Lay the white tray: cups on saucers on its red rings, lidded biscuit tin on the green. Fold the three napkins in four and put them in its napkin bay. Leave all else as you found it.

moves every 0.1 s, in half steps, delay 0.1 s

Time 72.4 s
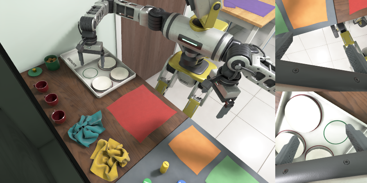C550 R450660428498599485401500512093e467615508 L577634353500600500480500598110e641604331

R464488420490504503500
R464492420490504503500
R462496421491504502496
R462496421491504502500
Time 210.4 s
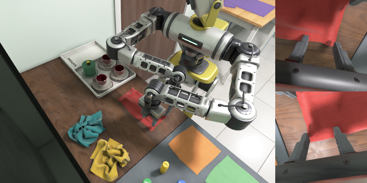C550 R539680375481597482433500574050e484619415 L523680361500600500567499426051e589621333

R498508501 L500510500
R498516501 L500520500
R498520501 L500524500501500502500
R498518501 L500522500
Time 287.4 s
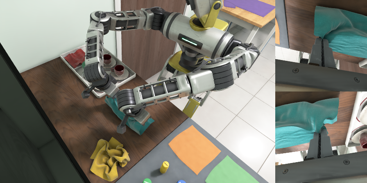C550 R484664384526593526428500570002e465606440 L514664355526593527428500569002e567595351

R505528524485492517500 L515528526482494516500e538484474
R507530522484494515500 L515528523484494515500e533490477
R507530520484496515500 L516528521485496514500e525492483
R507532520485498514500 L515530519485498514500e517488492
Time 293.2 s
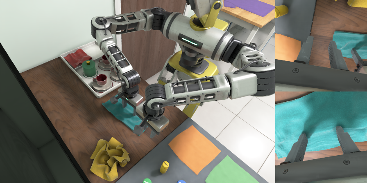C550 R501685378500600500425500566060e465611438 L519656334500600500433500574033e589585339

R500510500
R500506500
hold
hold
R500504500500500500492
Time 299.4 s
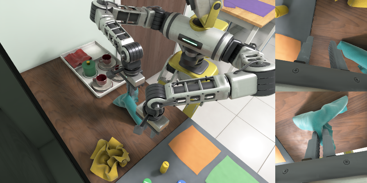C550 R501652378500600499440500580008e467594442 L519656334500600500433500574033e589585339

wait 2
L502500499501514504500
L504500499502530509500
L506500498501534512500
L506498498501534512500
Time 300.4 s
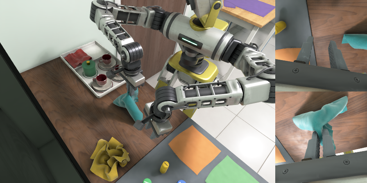C550 R501652378500600499440500580008e467594442 L521656334489599503465493593033e598587335

L506500498503534510500
L507500500501534512500
L506498501501534512500e522508493
L506498501502534509500
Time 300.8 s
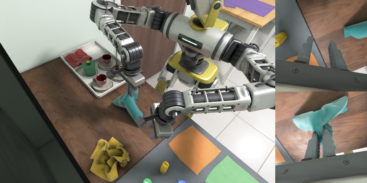C550 R501652378500600499440500580008e467594442 L522656333482598509491489599033e603591332

L506498501503534510500
L507500500501534512500
L507498500501534512500
L506498501501534512500
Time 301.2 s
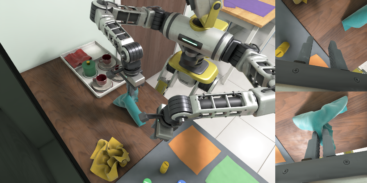C550 R501652378500600499440500580008e467594442 L523656333477596515518489598033e608594331

L507498500503534510500
L508500501503534510500
L507498500501534512500e509512496
L507498500501534512500
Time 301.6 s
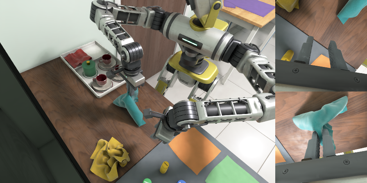C550 R501652378500600499440500580008e467594442 L525655334474594523543490589033e611598329

L508498501501534512500
L508500501500534510500
L507498500501534512500
L508498501503534510500
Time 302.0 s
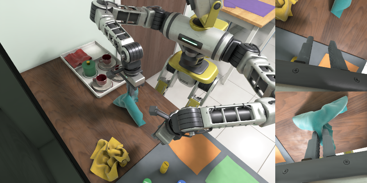C550 R501652378500600499440500580008e467594442 L527655334473591531566494575033e613601328

L508498501503534510500e499510498
L508498501500532510500
L504500499500520507500
hold
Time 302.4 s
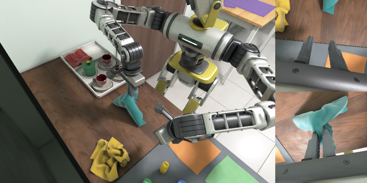C550 R501652378500600499440500580008e467594441 L528654334475589539583499556033e613604328

L500500500
hold
R496500498
R481506489498500501500 L499502506499492496500
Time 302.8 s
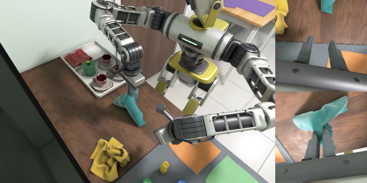C550 R501652378500600499440500580008e467594441 L529654334475588540585500553033e613605328

R464512482496500505500 L497504510500482493500
R456516478496500505500 L496504511498476491500
R457518477496500505500 L499504511498474491500
R459522479496500505500 L499504511498472491500e507484502
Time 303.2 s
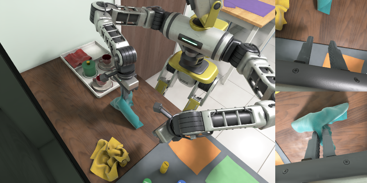C550 R493654374497600497440500580008e466596441 L528655336474590536576496564033e613603328

R461524479 L499504511498472491500e505480504
R461526479497500502500 L498502514498472491500
R463532481497500502500 L497504515498470491500
R464534482498500504500 L497506515498468491500
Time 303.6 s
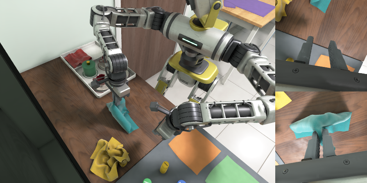C550 R485660369495600495439501580008e466599440 L528656339473592529560492580033e614600329

R467536483 L498504514499468488500
R469536483 L499504516499468488500
R471538485 L499506516499468488500
R471538485500500500500e503516488 L498506514498466491500e488478507
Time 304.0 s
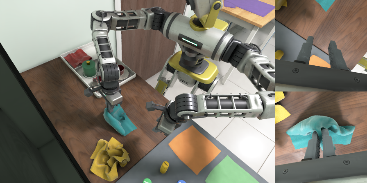C550 R478668365493600495440500580008e466604438 L527657342475594521538489592033e613597329

R472540486502500499500e505518486 L498506517500466490500e486474508
R475542487502500496500e505526486 L498504517499466488500
R476542488502500496508e506524485 L499504516499466488500
R486524491 L499504516499466488500
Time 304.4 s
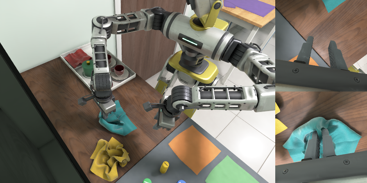C550 R472677362495600496440500580008e467609435 L527658345478597514512489599033e610592331

R498504497500500500515 L501504517499466488500
R500494500 L501504517497466490500
R501490502 L499504516497468490500
R505470514500500497500 L499506516499468488500
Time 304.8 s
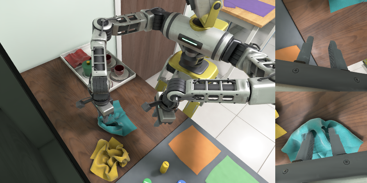C550 R471678361496600497439500580031e468610434 L527659349483598507486490599033e606588333

R509448526504500495500 L499504516500468490500
R510436530504500495500 L499502516498468491500e477480515
R513438533504500495500 L499504516498470491500e475480517
R520460543505498496500 L499504516500470490500
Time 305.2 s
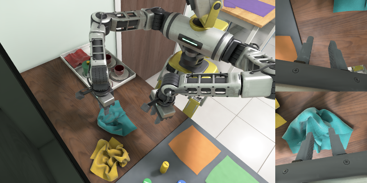C550 R473667367499600498439501579031e466606438 L527660352489599503462493592033e600584336

R527482552502494499500 L501504514500470490500
R530492555500492500500 L501504514498474491500
R529492558500492500500 L501504514498476491500
R531492557502492499500e488490544 L500504513498476491500
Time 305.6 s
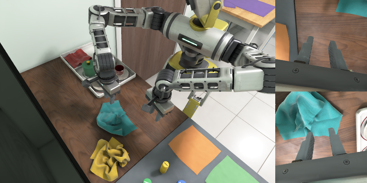C550 R478663378500600499436500577031e462603447 L527661356496600501443497582033e595582339

R527494552502494499500e492488539 L499502511500478493500
R517498532502496499500 L499500506
R506500511 L501500502500496500500
hold
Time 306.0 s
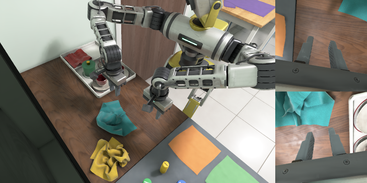C550 R483662387500600500433500574031e460601456 L526661358500600500433500574033e592581341

R500500500 L500500500
R500502500 L496502501
R502512499500506500500 L476506501500502500500
R502526499500514500500 L454512500500504500500
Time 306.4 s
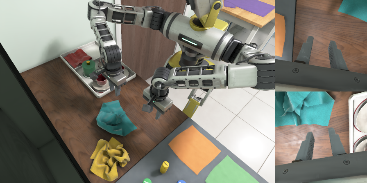C550 R483662387500600500433500575031e460601456 L526662358500600500433500574033e592581341

R500532500500516500500 L444518500
R501532502500516500500 L444520500500504500500e449522519
R501532502500518500500 L447522500500504500500
R501532502500518500500 L450526500500504500500
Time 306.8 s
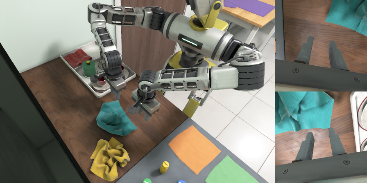C550 R483669387500600500443500582031e460604455 L514666357500600500435500576033e582585343

R502532499500516500500 L453534498
R502530499500516500500 L459540499498504501500
R503530500500516500500 L470546500498504501500
R501530502500514500500 L480550500500504500500
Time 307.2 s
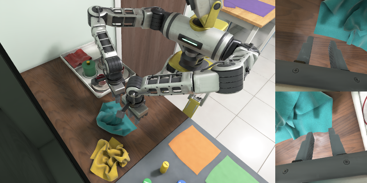C550 R483676387500600500454500589031e460607454 L504673357501600500437500578033e572593347

R500528500500510500500 L490542500
R500528500 L497532500e494514502
R500526500 L502526499e498506501
R500524500 L500524500
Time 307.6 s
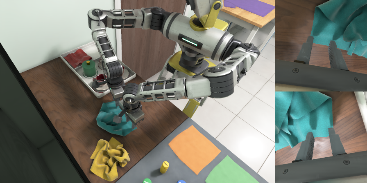C550 R484682387500600500459500591031e460610453 L503682357501600500438500579033e568599348

R500520500 L500520500
R500514500 L500514500
R500510500 L500510500
R500508500 L500508500
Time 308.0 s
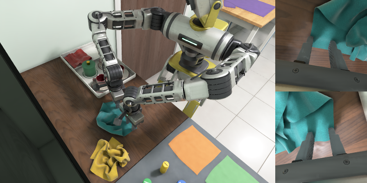C550 R484686387500600500459500591031e460612453 L503686357501600500438500579033e568601348

R500506500
L500502500500500500497
L500504500500500500496
hold
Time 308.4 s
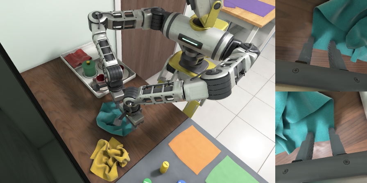C550 R484686387500600500459500591031e460612453 L503686357500600500438500579029e567602348

hold
hold
R500504500500500500492 L502502499500500500495
R500504503500500500490 L502502499500500500490
L502502496
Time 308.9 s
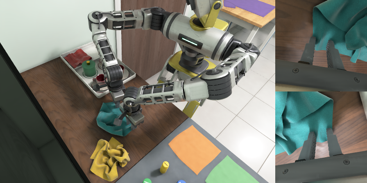C550 R484686387500600500460500591021e460612453 L503686357500600500438500579019e568602348

R500504503
hold
R500504503500500500493 L502502499500500500497
R498504504
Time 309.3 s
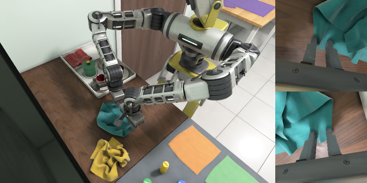C550 R484686388500600500459500591014e460612453 L503686357500600500438500579016e568602348

Re500494503
hold
R498504501500498500496 L502502499500500500494
hold
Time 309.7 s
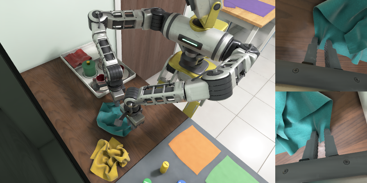C550 R483686388500600499459500591010e460611453 L503686357500600500438500579009e568602348

R500504503500500500495 L500502497500500500495
R498504504502502499495 L502502496500500500495
R496504505
R498504504
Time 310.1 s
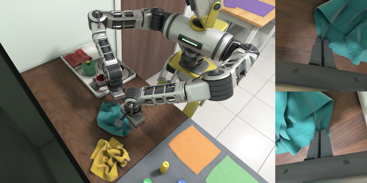C550 R483686388500600500459501591002e460611454 L503686356500600500438500579002e569602347

hold
hold
R500494503500496500500 L503494500
R500484503500492500500 L506484501499498498500
R500476500500490500500 L506476501
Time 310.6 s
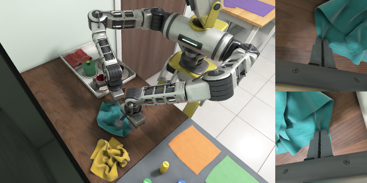C550 R483686388500600500458500591002e459611454 L504686356500600500438500579002e569602347

R499476498500490500500 L507474502
R499476498500490500500 L506476501e509478498
R500476500500492500500 L506476501e507478500
R500478500500492500500 L506476501500498500500e509482498
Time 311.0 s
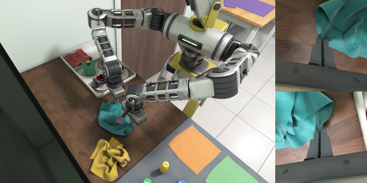C550 R483681388500600500452500588002e459609455 L505681356500600500438500578002e571598347

R499480498500492500500 L507478502e508488497
R499486498500494500500 L504488502e506492498
Le501494502
hold
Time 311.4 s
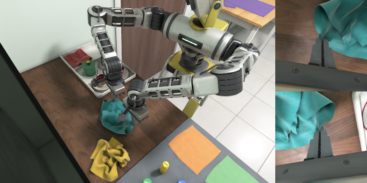C550 R483677388500600499447501585002e459607455 L506677357500600500437500578002e572595346

hold
hold
R501474502503498498500 L503472500503500498500
R501446502504496495500 L506444501505498494500
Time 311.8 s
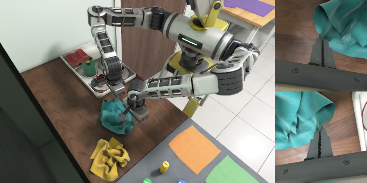C550 R483676388501600500447500585002e459607455 L506676357501600500437500578002e572594346

R503436500505496494500 L507434500505498494500
R504438502505496494500 L508436504505500494500
R507438502505496494500 L511438504505498494500e509472506
R508438504505496494500 L514436505505498494500e509468508
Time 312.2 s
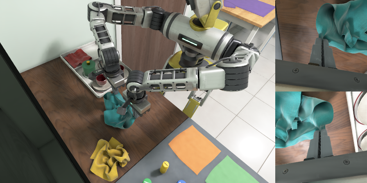C550 R484662389505600503444500583002e460603456 L508662357505600504436500577002e574590346

R509438506505496494500 L515438506507500492500
R513438507505496494500e508470497 L516438508507500492500
R516440508505496494500 L520440510505498494500
R519440511505496494500 L523440513505498494500
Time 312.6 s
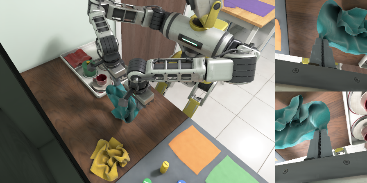C550 R486648390510599507442500581002e461597456 L511648359510599509436500577002e577584348

R521442514505496494500 L527442515505498494500
R525444516507496492500 L529444515505498494500
R529448518507496492500 L535448519505498494500e522472503
R533452520505496494500 L538452524507500492500e524472505
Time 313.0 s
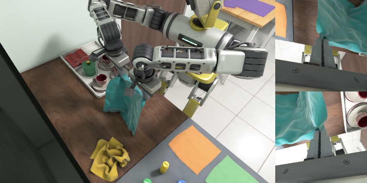C550 R491636393515598512439499579002e463592455 L517635362514598513434500575002e581578348

R539456525505496494500 L542458526507500492500e527476499
R543460527505496494500 L545462526505498494500e530478497
R545466529505494494500 L547468529505498494500e533480497
R547472532505496494500 L551472534505500494500e535482496
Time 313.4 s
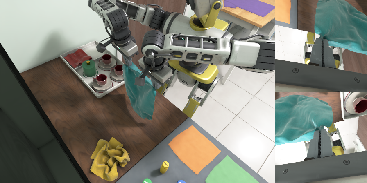C550 R500626399519597516437499577002e464588456 L527626368519597517434500575002e587573348

R551478534505496494500 L554478534507500492500e535484493
R554484534506496491500 L556484533507498492500e535486493
R554492534506496491500 L554492534505498494500
R548494534505496494500 L550494532505498494500
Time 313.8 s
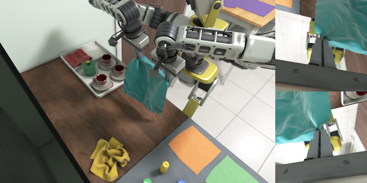C550 R511622406523595521434500575002e465586457 L539622375523595521433500574002e595569347

R530496520 L531496521
L510500507
hold
hold
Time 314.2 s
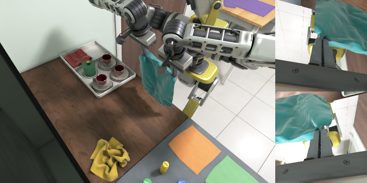C550 R516622410525594523433500574002e465585457 L544622379525594523433500574002e600568346

hold
hold
hold
hold
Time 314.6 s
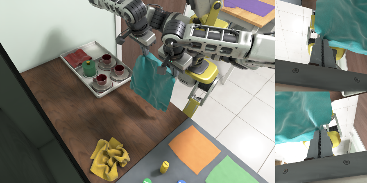C550 R516622410525594523433500574002e465585457 L544622379525594523433500574002e599568346

hold
hold
hold
hold
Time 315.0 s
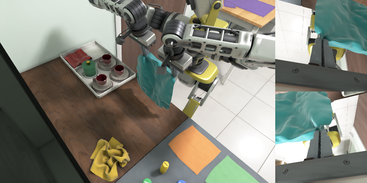C550 R516622410525594523433500574002e465585457 L544622379525594523433500574002e599568346

hold
hold
hold
hold
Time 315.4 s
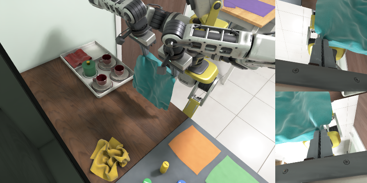C550 R516622410525594523433500574002e465585457 L544622379525594523433500574002e599568346

R496520501500500497500 L499520496502500499500
R492540499502500496500 L498540491502500496500
R488548494503500498500e493520500 L494548489502500496500
R488546491503500498500e495516496 L490544490503500498500e482518493
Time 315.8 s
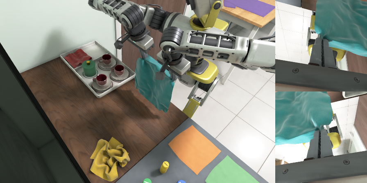C550 R515627410527593524433500574002e464588458 L544627378527593524433500574002e598570345

R489542489504500495500 L487540490505500496500e481518495
R485538487504500495500 L483540485504500495500
R479538483505500496500 L480538480504500495500
R477536480504500495500 L477536480504500495500
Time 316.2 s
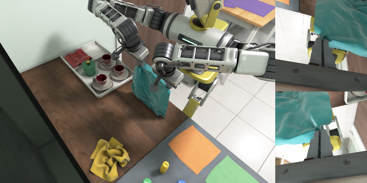C550 R512636407530592526433500574002e462592457 L540636375530592527433500574002e594575343

R475534477505500494500 L476534478505500496500
R473532475505500494500 L475534477504500495500
R473532475505500496500 L473532475505500494500
R472532476505500496500 L472530476505500496500
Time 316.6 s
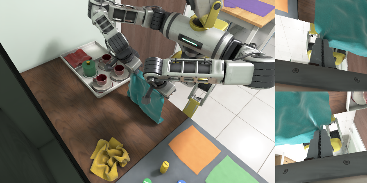C550 R506644402534589530433500574002e462597453 L535644370534589530433500574002e588581342

R472530476504500495500 L473530475505500496500
R473528475502500496500 L473530475504500495500e466526508
R472526476503500498500 L472528476504500495500e464524512
R471526475505500496500 L471526475502500496500
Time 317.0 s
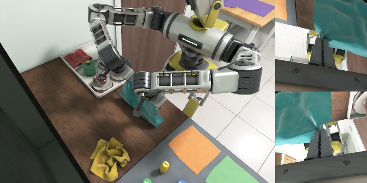C550 R500650396537587533433500574002e462602449 L529650365537587533433500574002e581588343

R469526473504500495500 L469526473502500496500
R471526472 L469526473503500498500
R469522473502500499500 L469522473
R469520473e511504471 L469520473
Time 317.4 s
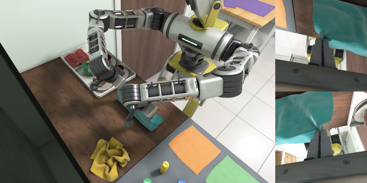C550 R494656390539585535433500574002e463606444 L522656359539585536433500574002e573595346

R468518472 L468520472500500500500
R468516472 L468518472
R471514475 L471514475
R475512477 L475514477499500498500
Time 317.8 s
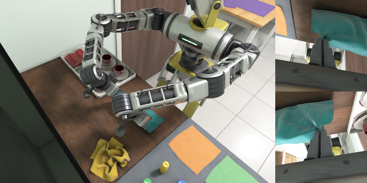C550 R487660384540585535433500574002e466607438 L516660353539585536433500574002e564603351

R481508482 L480510480
R490504490 L487504490498500501500
hold
R500500500
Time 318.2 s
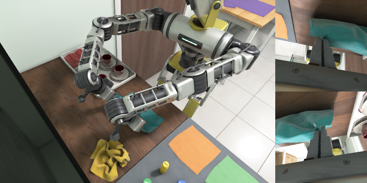C550 R483661381539585535433500574002e468609433 L512661350540585536433500574002e555612361

hold
hold
hold
R506504505497500502500 L507504502497500502500e521468469
R513506510495500506500 L513508510495500506500e546446442
